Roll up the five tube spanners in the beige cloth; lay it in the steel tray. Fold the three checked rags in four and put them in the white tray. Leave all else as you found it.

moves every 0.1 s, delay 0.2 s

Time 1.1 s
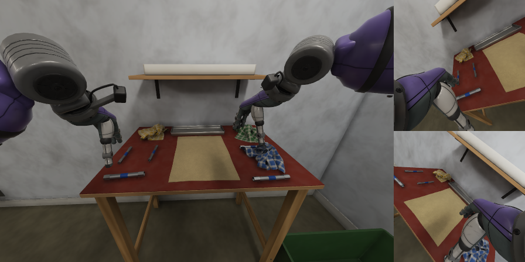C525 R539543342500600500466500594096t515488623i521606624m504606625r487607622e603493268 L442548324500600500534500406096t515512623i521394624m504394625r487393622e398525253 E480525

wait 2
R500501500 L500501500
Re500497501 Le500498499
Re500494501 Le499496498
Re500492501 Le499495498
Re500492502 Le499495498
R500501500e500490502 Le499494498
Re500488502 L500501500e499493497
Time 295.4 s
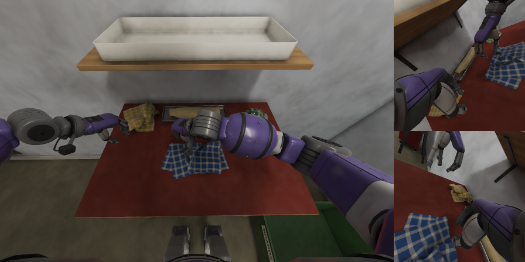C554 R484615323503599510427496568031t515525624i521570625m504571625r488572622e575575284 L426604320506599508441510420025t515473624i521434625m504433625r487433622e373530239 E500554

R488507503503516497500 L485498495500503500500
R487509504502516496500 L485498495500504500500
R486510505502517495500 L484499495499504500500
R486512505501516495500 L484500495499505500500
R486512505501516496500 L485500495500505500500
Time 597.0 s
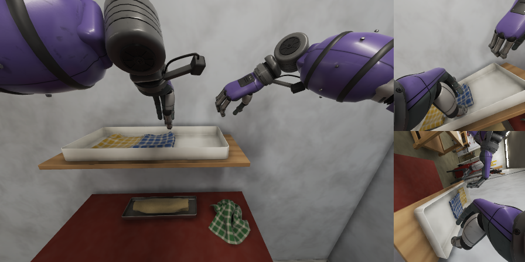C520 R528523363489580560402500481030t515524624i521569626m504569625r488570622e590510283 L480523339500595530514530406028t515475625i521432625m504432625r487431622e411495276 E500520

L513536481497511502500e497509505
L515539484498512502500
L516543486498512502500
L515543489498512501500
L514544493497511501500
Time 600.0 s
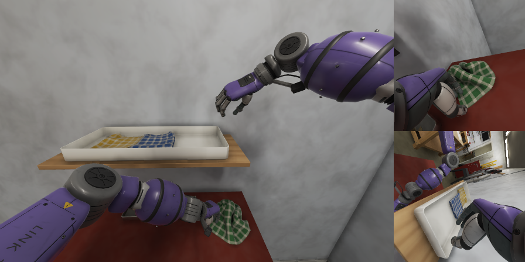C520 R528523363489580560402500481030t515524624i521569626m504569625r488570622e590510283 L516644349506600506431509428028t515475625i521432625m504432625r487431622e443553301 E500520

L501501501
L501504500e500507498
L501508500e500511498
L500509502e501512498
L502511501e503513497
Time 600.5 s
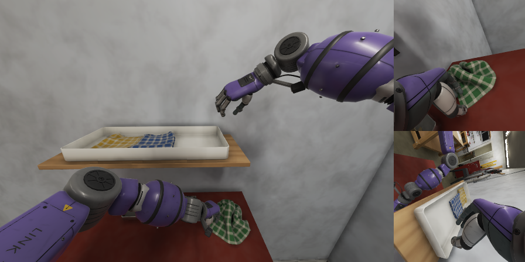C520 R528523363489580560402500481030t515524624i521569626m504569625r488570622e590510283 L516645349506600507432509428028t515475625i521432625m504432625r487431622e443555301 E500520

L502509502e502512497
L501509501e501511497
L500507501e500509498
L499504500e500505498
Le500504499
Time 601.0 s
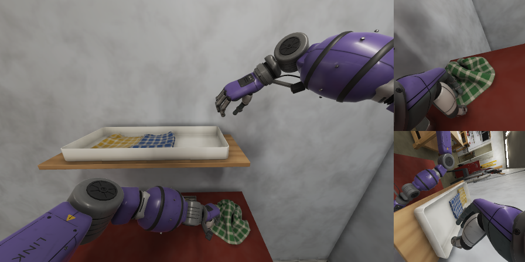C520 R528523363489580560402500481030t515524624i521569626m504569625r488570622e590510283 L517649350506600507432509427028t515475625i521432625m504432625r487431622e444561300 E500520

hold
hold
L501504501t500497500i500503500m500503500r500503500
L501504502t500495500i500505500m500505500r500505500
L502504503r500505500
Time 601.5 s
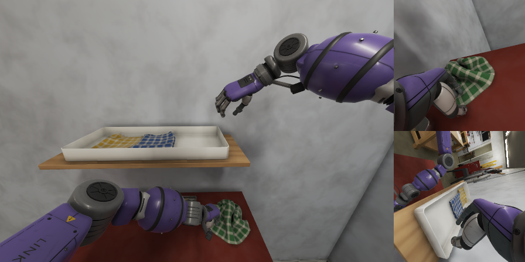C520 R528523363489580559402500481030t515524624i521569626m504569625r488570622e590510283 L517650350506600506432509427028t515474624i521432625m504432625r487431622e444561300 E500520

L502504503t500494500i500505500m500505500r500505500e500507498
L502504503t500493500i500505500m500505500r500505500e499509497
L501504502i500505500m500505500r500505500e499509497
L502504503t501492499i500505500m500505500r500505500e501507498
Lt500492499i500505500m500505500r500505500
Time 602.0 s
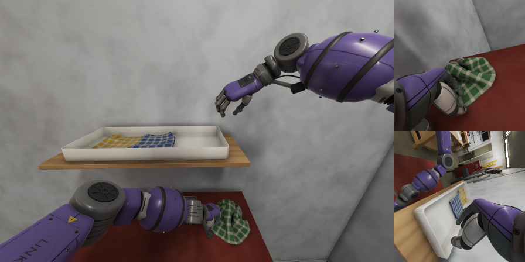C520 R528523363489580560402500481030t515524624i521569626m504569625r488570622e590510283 L518650351506600506432509427019t514473625i521438625m504438625r487438622e445562299 E500520

L502504503t500492499i500505500m500505500r500505500
L502504503i500506500m500505500r500505500
Lt500494500i500506500m500505500r500505500
Lt500495500i500506499m500505500r500506500
L500503500t501494500i500506499m500506500r500506500
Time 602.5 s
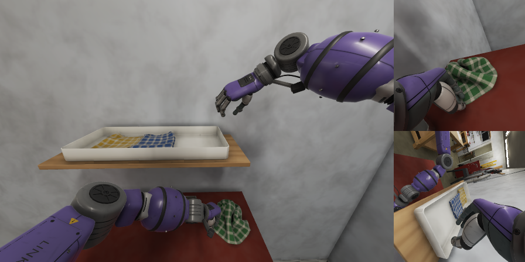C520 R528523363489580560402500481030t515524624i521569626m504569625r488570622e590510283 L518650352506600506432509427004t515465625i521446626m504446625r487446622e446563299 E500520

Lt501494500
Lt501493500
Lt500492499
Lt501493498i499504499m501502499
Lt502484494i498509496m501505497
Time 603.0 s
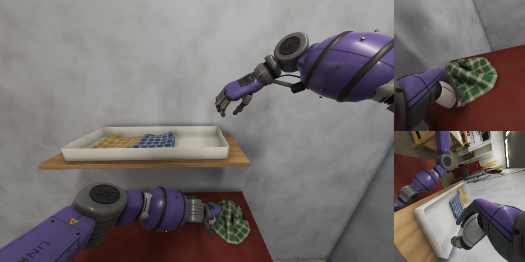C520 R528523363489580560402500481030t515524624i521569626m504569625r488570622e590510283 L519650352506600507432509428000t514461626i522451625m503452626r487453622e446563299 E500520

Lt503475490i498513494m501507496
Lt503473489i498515493m501507496
Lt503475490i497514494
hold
hold
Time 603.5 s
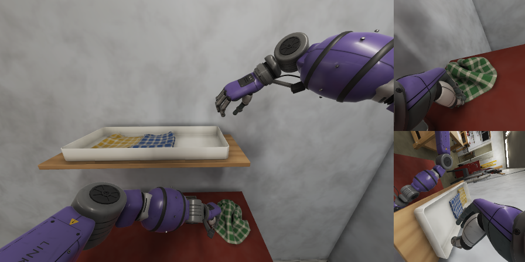C520 R528523363489580560402500481030t515524624i521569626m504569625r488570622e590510283 L519650352506600507432509428000t514456625i524452625m504453625r487453622e446563299 E500520

hold
Li494510495
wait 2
L500501500
L499498499
L499495498
L498490498
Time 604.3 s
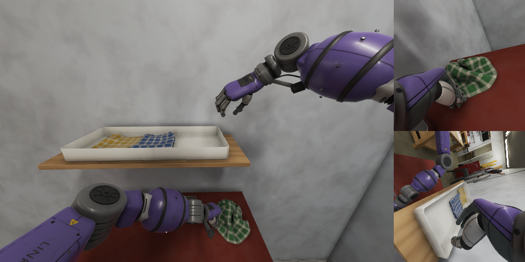C520 R528523363489580560402500481030t515524624i521569626m504569625r488570622e590510283 L519650352506600507432509428000t514453624i525455624m505454625r487453622e446563299 E500520

L497488497
L497489497
L498492498
L500496499t500504501i496495502m500496501r500496500
L500499499
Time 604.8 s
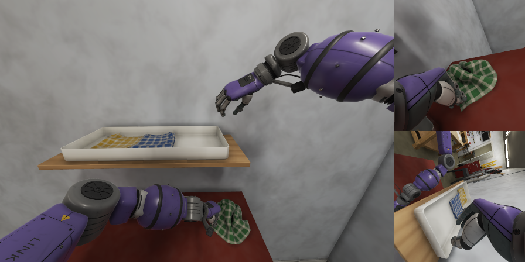C520 R528523363489580560402500481030t515524624i521569626m504569625r488570622e590510283 L518646351506600507432509427000t515453624i525455624m504454625r487453622e442560299 E500520

hold
Lt500504500i499498500m499497500
Lt500505500
hold
Lt500503500i501498500m499498501
